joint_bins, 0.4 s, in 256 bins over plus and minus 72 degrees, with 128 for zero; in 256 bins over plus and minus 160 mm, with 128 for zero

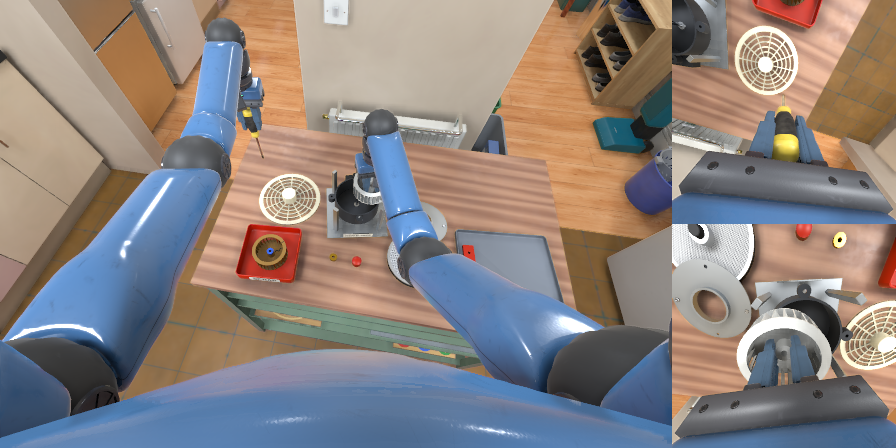R joints -11 33 71 0 -104 2, 615 -112 163, -1 -1 -100, -15 99 -1, 21. L joints 0 62 38 0 -100 -1, 738 214 290, 0 0 -100, 1 100 0, 27. Torso joints 845. Base. Head -1 61. Camera 96 -1 873, 49 -1 -87, -2 -100 0

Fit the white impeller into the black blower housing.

123 134 108 128 142 125 43 128 128 129 128 128 128 1 128 128 128 128 128 128
